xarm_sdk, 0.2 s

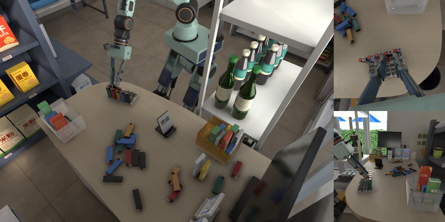R 516 -6 101, 51 24 -83, 42 -91 0, 20. Base. Camera 874 769 866, -43 -47 -77, -74 67 0
arm.set_servo_cartesian([515.6, -6.4, 101.4, -179.9, -34.1, 24.9])
arm.set_gripper_position(126)
base.move(0.0, 0.0, 0.0)

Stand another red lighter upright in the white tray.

arm.set_servo_cartesian([518.0, -5.5, 100.0, -180.0, -32.2, 25.0])
arm.set_gripper_position(66)
